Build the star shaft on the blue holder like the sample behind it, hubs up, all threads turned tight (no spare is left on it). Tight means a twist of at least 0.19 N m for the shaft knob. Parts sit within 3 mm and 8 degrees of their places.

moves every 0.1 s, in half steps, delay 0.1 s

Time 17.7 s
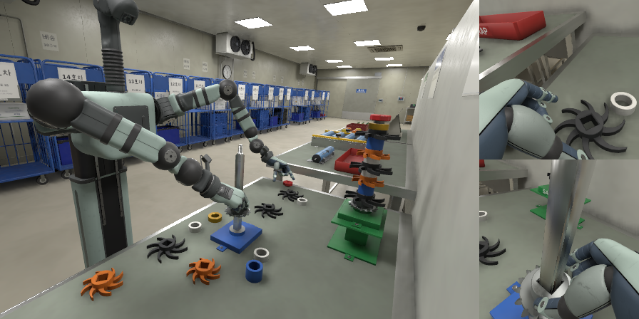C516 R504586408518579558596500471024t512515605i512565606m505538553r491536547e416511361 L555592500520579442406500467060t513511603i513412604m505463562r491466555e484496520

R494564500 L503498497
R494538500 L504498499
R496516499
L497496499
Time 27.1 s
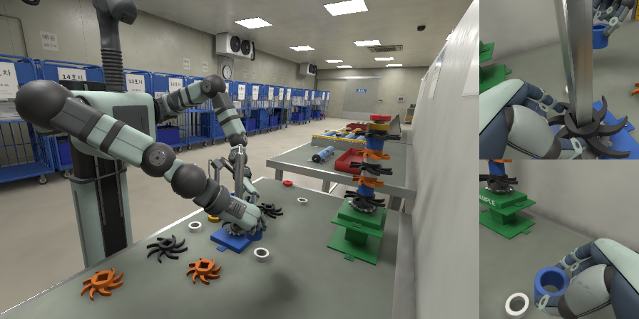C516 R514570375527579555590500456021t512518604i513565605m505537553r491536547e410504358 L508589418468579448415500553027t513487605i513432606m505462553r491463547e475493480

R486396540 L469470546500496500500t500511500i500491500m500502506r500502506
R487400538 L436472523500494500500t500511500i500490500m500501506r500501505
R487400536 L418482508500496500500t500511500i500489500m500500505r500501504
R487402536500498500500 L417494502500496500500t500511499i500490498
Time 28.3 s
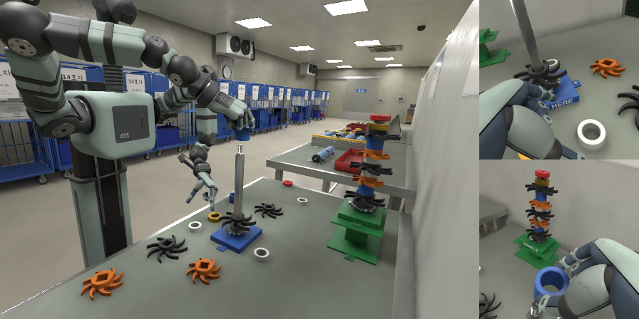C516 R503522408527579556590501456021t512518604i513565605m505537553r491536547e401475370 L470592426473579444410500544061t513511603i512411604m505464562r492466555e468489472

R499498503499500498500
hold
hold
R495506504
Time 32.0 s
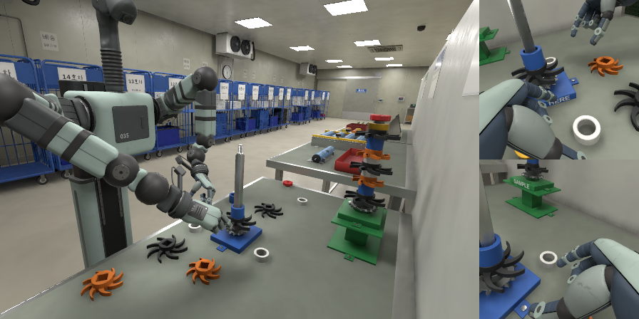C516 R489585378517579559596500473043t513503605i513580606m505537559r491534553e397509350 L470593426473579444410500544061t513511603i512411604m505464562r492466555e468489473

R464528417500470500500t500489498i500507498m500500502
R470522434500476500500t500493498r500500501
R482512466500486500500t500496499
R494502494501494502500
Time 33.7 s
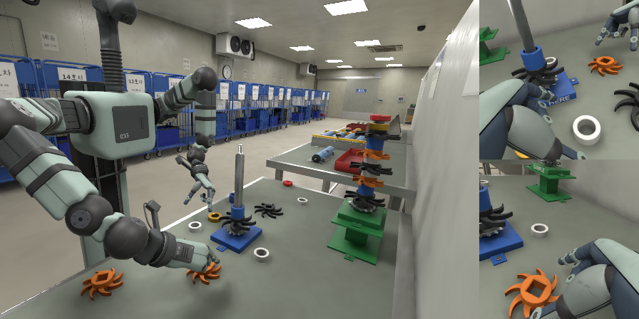C516 R484596365503579562600500494049t513495605i513578607m505537562r491534555e400519350 L470593426473579444410500544061t513511603i512411604m505464562r492466555e468489473

R506532523t500511500
R501528516t500511500
R499520509t500511500i500497499
R499514504t500512500i500493500
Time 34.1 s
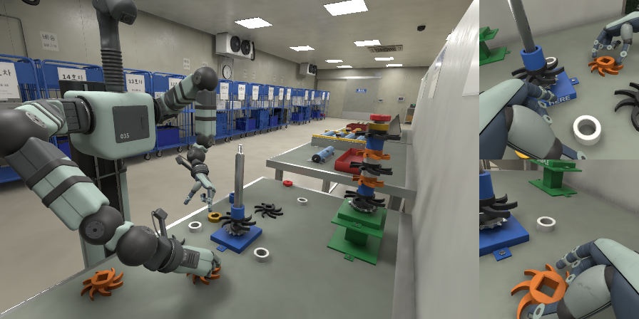C516 R485603369503579562600500494034t513508605i513573605m505537562r491534555e403523351 L470593426473579444410500543061t513511603i512411604m505464562r492466555e468489473

Rt500510500i500490500
Ri500489500
Rt500500499i500497500
Rt501507499i501492499m500500498r500500498
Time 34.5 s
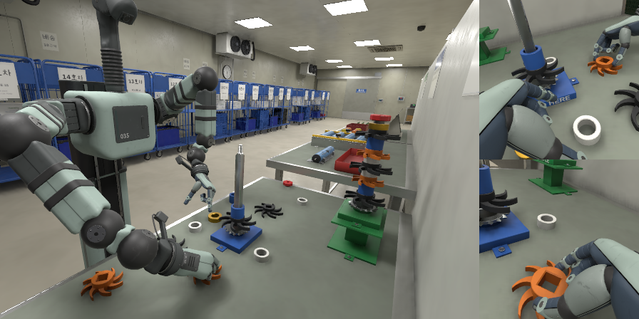C516 R485604369503579562600500494025t513514605i512566606m505537562r491534555e403523351 L470593426473579444410500544061t513511603i512411604m505464562r492466555e468489473

R497500503t501514497i502487498m500500497
Rr500500497
Rt501517497i501484497m500500497
R499492503r500500498
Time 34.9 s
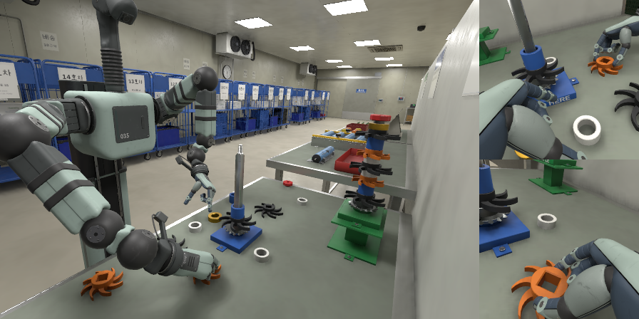C516 R485604369503579562600500494024t513515604i513566605m505537559r491534552e403523351 L470593426473579444410500544061t513511603i512411604m505464562r492466555e468489473

R499464504m500500497r500500498
R503430508r500500498e482460491
R505404515499504498500e476442491
R508394523499510498500m500500498r500501498e475432496
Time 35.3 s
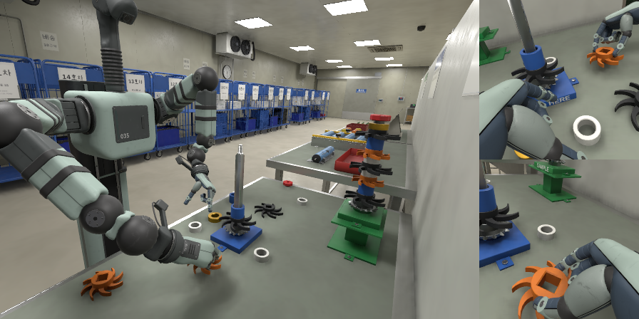C516 R485591370505579562600500493024t513515604i512565605m505537556r491534550e399515350 L470593426473579444410500544061t513511603i512411604m505464562r492466555e468489473

R510392530498514501500e477430501
R513390534498516501500
R513394534500518500500m500501498r500501498
R513394532500518500500
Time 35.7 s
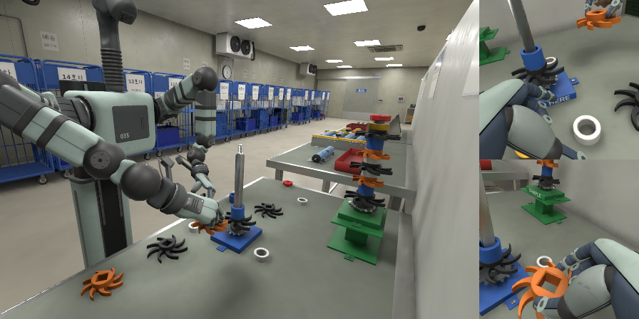C516 R488568376512579560598500481024t513515604i512565605m505537554r491535548e393500350 L470593426473579444410500543061t513511603i512411604m505464562r492466555e468489473

R511392532500518500500
R511394534501516502500
R513394534499518503500
R514394535498518501500
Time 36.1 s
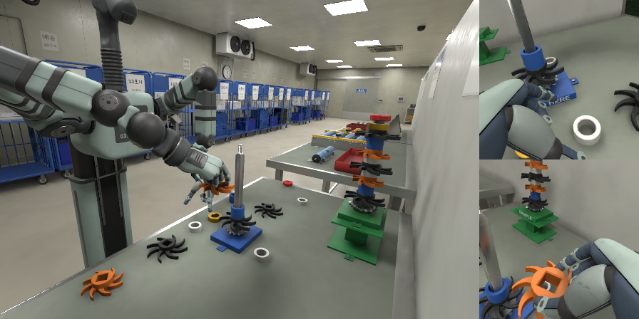C516 R491545383520579558595500467024t513515604i512565605m505538553r491536547e390487355 L470593426473579444410500544061t513511603i512411604m505464562r492466555e468489473

R516400541499518498500
R521408552500518500500
R532430571498518501500e535458549
R539458586498518501500
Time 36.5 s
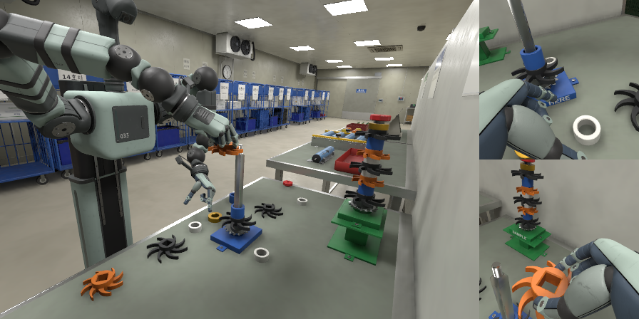C516 R497526394528579555589500455024t513515604i512565605m505538553r491536547e392476364 L470593426473579444410500544061t513511603i512411604m505464562r492466555e468489472

R537484585500516500500
R530496572500514500500
R516502541
hold
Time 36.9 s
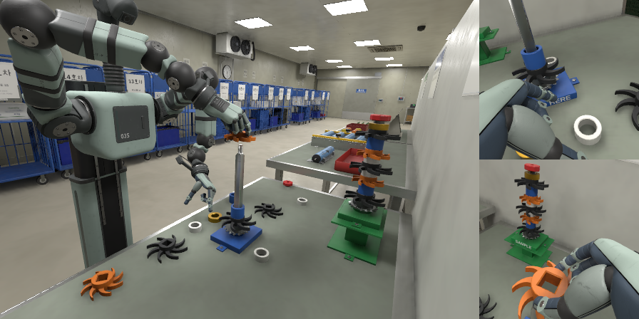C516 R504525409533579552584500446024t513515604i512565605m505538553r491536547e401471374 L470593426473579444410500544061t513511603i512411604m505464562r492466555e468489473

hold
R497498499
R499500503 L497502499t500493502i500502501
R497508503 L499514485500502500500t500490502i500505502
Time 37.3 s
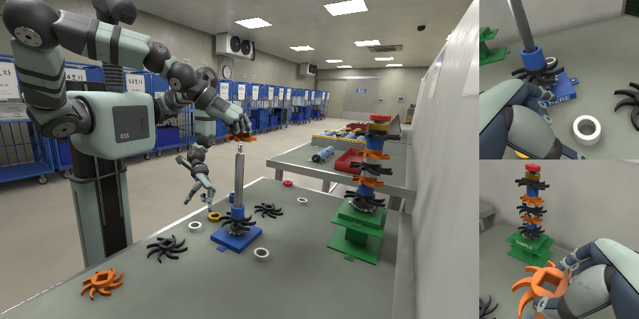C516 R504525408533579552584500446024t513515604i512565605m505538553r491536547e401471374 L470593426473579444410500544060t513510603i512411604m505464562r492466555e468489472

R494516502 L499528471500504500500t500487501i500508502e509528491
R496528499 L497534465500504500500t500488500i500510501e521538499
R498538501 L496534470500504500500t500490499i500511500e518540496
R499544503 L496534480500504500500t500491500i500510500
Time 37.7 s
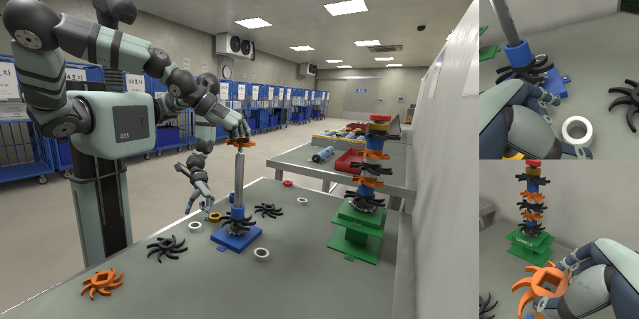C516 R503531408533579552584500446024t513515604i512565605m505538553r491536547e403473373 L470600419471579445411500546039t513495605i513423606m505464562r492466555e471496471

R496548501 L494530489500504500500t500491500i500510500
R496554501 L496522495t500489500i500510500
R497564503 L497514499t500490500i500510500
R497576503 L499506503t500499500i500504500
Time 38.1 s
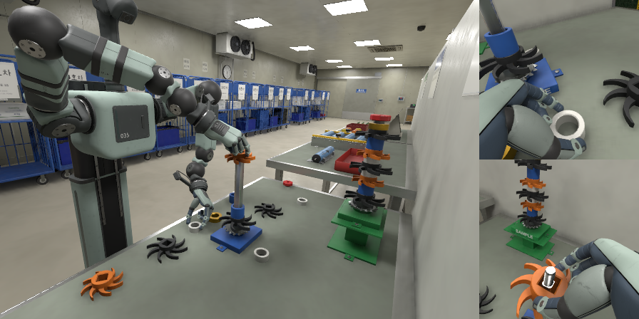C516 R503543409533579552584500446024t513515604i512566605m505538553r491536547e406478371 L469605417470579446412500548023t513485605i513434606m505464562r492466555e471502469

R496588501t499516497r500501500 Lt500498499i501506499m500500499
R496590501 Lt500491498i501511498m500500497r500500498
R496590501 L498500501t500486497i501514497
R496590499e530562488 Lm500500497r500500497
